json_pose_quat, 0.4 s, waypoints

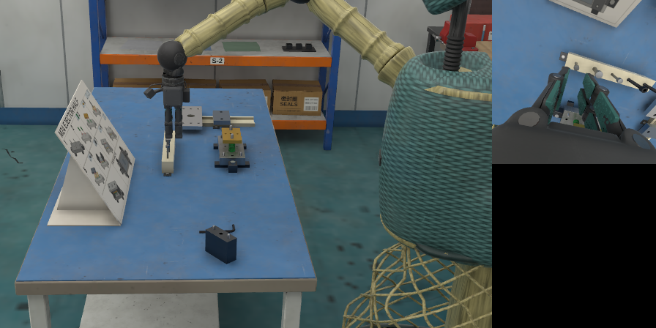R 812 -102 132, -1 0 -100, 23 -97 0, 27. Base. Camera 320 1801 922, 13 -90 -42, -99 -16 3
{"arm": {"position": [0.812, -0.102, 0.132], "rotation": [0.001, 0.993, 0.115, -0.004], "gripper": 0.027}, "base": [0.000, 0.000, 0.000]}

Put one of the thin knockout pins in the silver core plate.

{"arm": {"position": [0.814, -0.102, 0.116], "rotation": [0.002, 0.993, 0.115, -0.004]}}
